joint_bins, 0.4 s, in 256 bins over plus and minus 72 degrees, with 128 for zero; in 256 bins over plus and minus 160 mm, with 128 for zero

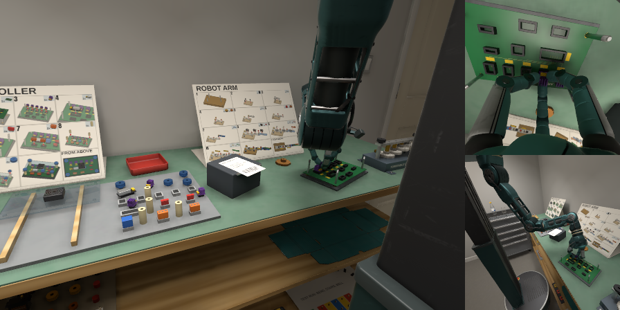R joints 40 21 84 -33 -83 -125, 391 -338 43, 0 0 -100, 13 99 0, 11, tips 0 -13 151, 14 8 152, -11 6 150. Torso joints 755. Base. Camera -167 290 365, 83 -43 -36, -45 -89 3

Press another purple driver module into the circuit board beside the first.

128 127 131 128 127 127 23 127 122 130 140 135 133 122 132 131 128 128 128 128
